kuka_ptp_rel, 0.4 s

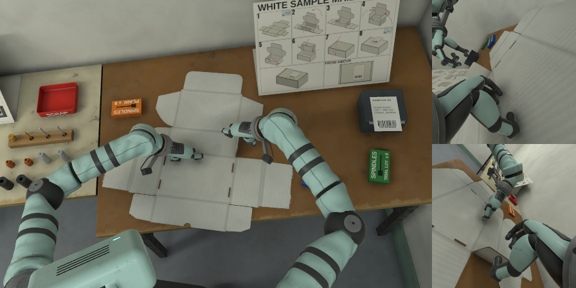R joints 73 52 -52 80 120 -67 -26, 604 -126 92, 10 10 -99, 24 96 12, 25, tips 13 14 90, 13 65 91, 5 37 62. L joints 68 38 -57 84 97 -62 -17, 565 33 1, 14 0 -99, -16 99 -2, 26, tips 14 -13 90, 13 -66 91, 5 -36 62. Torso joints 186. Base. Camera 80 -235 1189, 41 14 -90, 14 -99 -9

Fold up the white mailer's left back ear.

R: PTP_REL {A1 0.69, A2 -0.53, A3 -1.92, A4 4.93, A5 -4.67, A6 1.93, A7 4.48}
R: GRIP(24.8)
L: PTP_REL {A1 1.74, A2 4.00, A3 1.40, A4 4.06, A5 3.21, A6 -2.55, A7 2.96}
L: GRIP(21.5)
L: SET_index({index_x 0.0, index_y 1.1, index_z 0.0})
